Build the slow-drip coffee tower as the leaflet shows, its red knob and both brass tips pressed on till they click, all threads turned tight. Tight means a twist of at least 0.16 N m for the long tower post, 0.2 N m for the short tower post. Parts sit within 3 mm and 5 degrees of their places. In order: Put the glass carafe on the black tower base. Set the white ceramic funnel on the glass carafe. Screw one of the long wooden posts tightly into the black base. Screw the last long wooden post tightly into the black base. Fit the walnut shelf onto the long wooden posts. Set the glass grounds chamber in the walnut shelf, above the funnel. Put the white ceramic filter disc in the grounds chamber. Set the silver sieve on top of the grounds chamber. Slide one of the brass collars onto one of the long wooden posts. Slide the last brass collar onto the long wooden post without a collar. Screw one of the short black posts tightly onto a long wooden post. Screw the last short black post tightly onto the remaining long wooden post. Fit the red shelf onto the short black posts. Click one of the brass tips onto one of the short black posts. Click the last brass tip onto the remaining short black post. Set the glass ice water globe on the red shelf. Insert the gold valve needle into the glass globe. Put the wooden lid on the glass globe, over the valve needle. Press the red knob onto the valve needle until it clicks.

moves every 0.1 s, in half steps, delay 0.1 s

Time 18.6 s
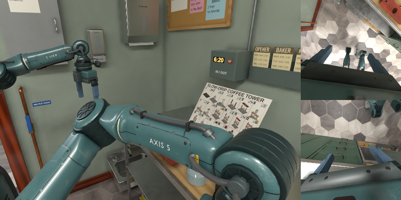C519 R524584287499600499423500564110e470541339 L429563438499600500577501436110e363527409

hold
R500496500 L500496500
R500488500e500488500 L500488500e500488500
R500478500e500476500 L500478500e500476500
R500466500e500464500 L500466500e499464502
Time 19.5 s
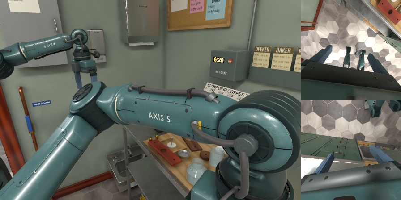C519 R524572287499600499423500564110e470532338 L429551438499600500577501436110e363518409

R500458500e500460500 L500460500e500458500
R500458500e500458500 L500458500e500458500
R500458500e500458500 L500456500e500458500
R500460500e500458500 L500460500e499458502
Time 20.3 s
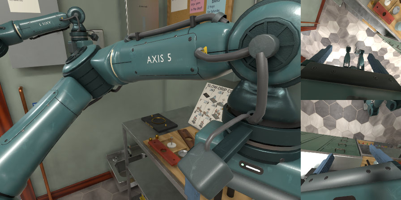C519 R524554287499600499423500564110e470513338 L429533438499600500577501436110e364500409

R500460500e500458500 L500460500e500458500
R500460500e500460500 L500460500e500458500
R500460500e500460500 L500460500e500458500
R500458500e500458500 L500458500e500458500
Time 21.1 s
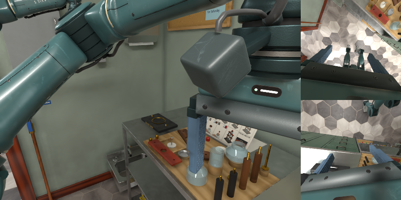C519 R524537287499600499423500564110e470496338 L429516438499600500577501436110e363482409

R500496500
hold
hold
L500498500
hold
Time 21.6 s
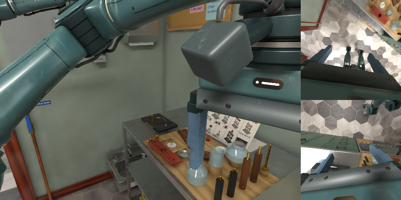C519 R524536287499600499423500564110e470494339 L429515438499600500577501436110e363479409

B502501500
B507504501
B515507501
B524511502
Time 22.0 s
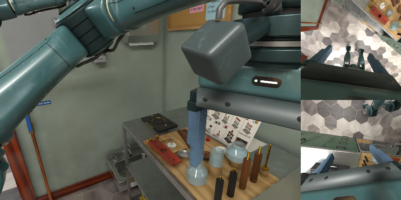C519 R524536288499600500423500564110e471493340 L430515439499600500577501436110e363479410

B531514502
R502500504 B538518503
B544521504
B549524504
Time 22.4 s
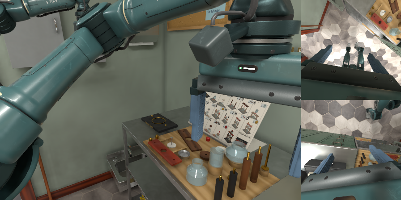C519 R528536302499600500423500564110e474493354 L432515452499600500577501437110e366479423

B554526504
B558528505
B561529505
B563530505
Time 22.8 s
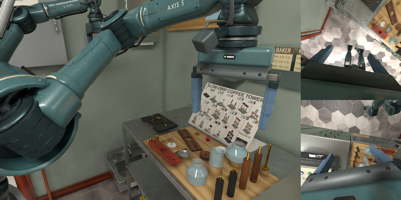C519 R535536332499600500422500563110e479493379 L437515481499600500578501438110e371479447

B565531505
B566531506
B565531506
B563530505
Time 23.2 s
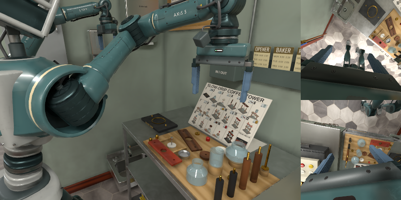C519 R541536361499600499421500562110e486493410 L441515508499600500579501439110e376479477

B560529505
B557527505
B553525504
B548523504
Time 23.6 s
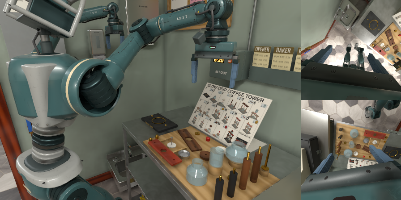C519 R548536394499600499420500560110e491493440 L446515540499600500580501440110e381479505

B543521503
B536517503
B529514502
B522510502
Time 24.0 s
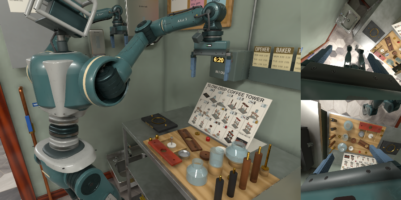C519 R552536415499600499420500559110e495493461 L449515560499600500581501441110e384479525

B515507501
hold
hold
hold
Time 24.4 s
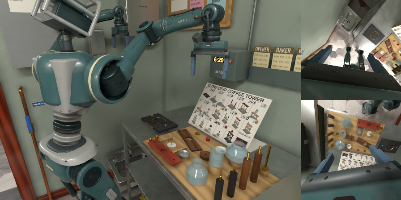C519 R553536421499600499419500559110e497493469 L449515565499600500581501441110e385479532

hold
hold
E499500
E486507
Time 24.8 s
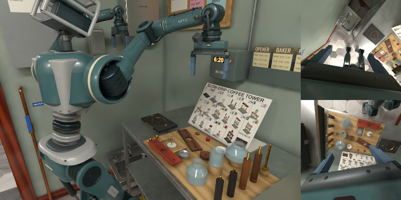C519 R553536420499600499419500559110e497493468 L449515565499600500581501441110e385479532

E459521
E428536
E408545
E410544
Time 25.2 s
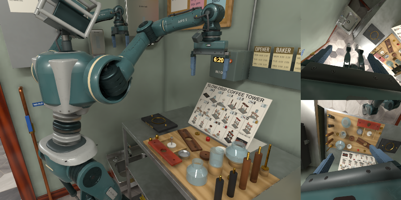C519 R553536420499600499419500559110e497493468 L449515565499600500581501441110e385479532

E435532
hold
hold
hold
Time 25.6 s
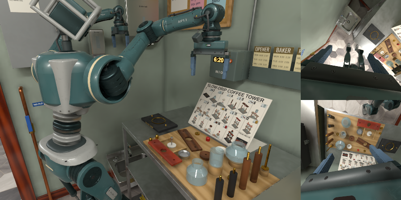C519 R553536420499600499419500559110e497493468 L449515565499600500581501441110e385479532

hold
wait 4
R501500496498502499500
R503502490
R502504484496504499500
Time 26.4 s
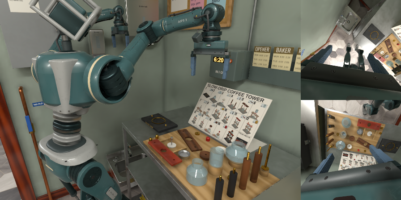C519 R553536420500600499420501560110e497494468 L449515565499600500581501441110e385479532

R502504478492506498500e514516504
R503504472490508499500e519524505
R505504466490510499500e522524502
R504502460488512497500e522526502
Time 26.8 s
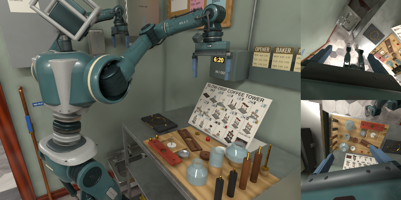C519 R554537415500600493423505563110e499496469 L449515565499600500581501441110e385479532

R502502455485512496500e524530502
R501500451480514497500e526536503
R502496447478514496500e529540501
R501492440477516494500e532544498
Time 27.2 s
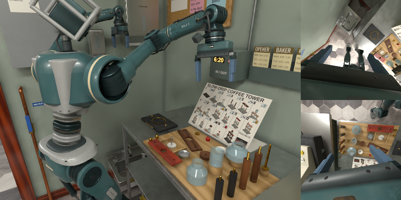C519 R555537405502598481429515569110e504503469 L449515565499600500581501441110e385479532

R498488437475516493500e534548497
R494482436470516494500e534554497
R492474436467516493500e532560496
R490468435463516492500e534564490
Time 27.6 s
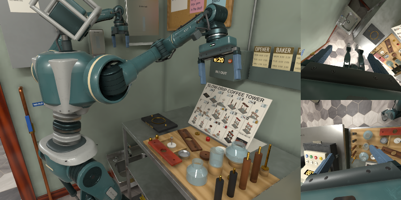C519 R554534392503592462439532572110e512513468 L449515565499600500581501441110e385479532

R487458439460516494500e535566484
R484448442456516493500e534572482
R482440450453514492500e533576476
R481430462449514491500e530580471
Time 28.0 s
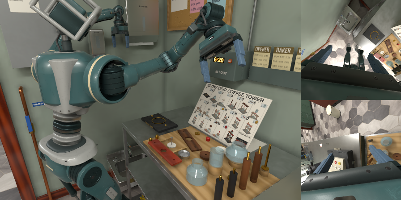C519 R551525380502579439448553567110e519526465 L449515565499600500581501441110e385479532

R480420474444512491500e528584466
R480414489442510491500e525584459
R482408506438508492500e520582458
R483406526434506493500e515582452
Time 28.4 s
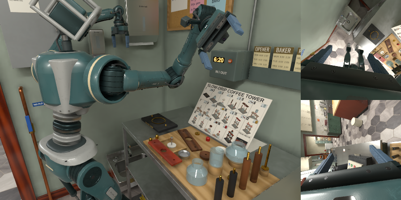C519 R547506375500544410459582540110e525544458 L449515565499600500581501441110e385479532

R485406548431502494500e513584441
R489410572429500496500e512582433
R493418595425498495500e507578425
R497430619422492492500e503574418
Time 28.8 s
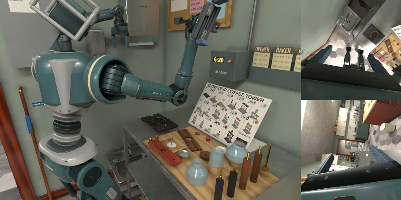C519 R544487387500494400463593494110e528561447 L449515565499600500581501441110e385479532

R501446635422484481500e506558406
R504464640428472468500e513536398
R509482637437456458500e518512393
R517500631443440456500e521490390
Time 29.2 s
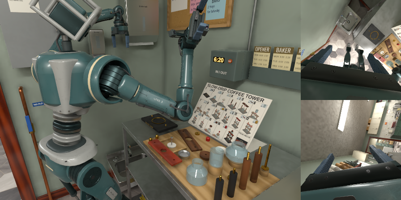C519 R544477412507447415478582447110e529573428 L449515565499600500581501441110e385479532

R524522626446430461500e519476389
R532548622447428474500e515464390
R542576615449428489500e509456395
R548598602450432503500e504448400
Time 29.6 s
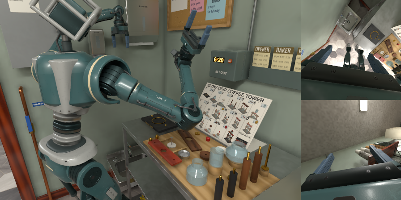C519 R550484443523413457536549420110e533570404 L449515565499600500581501441110e385479532

R545608587445446512500e500438405
R534594573436470514500e498426415
R519566569420502506500e495414424
R502542569405530491500e490406429
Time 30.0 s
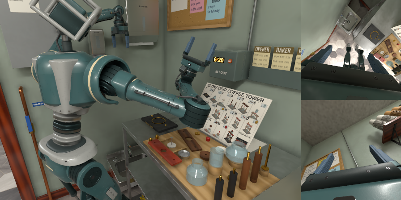C519 R558505461538408507559518421110e533557384 L449515565499600500581501441110e385479532

R495536565395546474500e481404431
R500544554393548465500e472404435
R511556538397540467500e465412437
R520564520406530473500e457424445
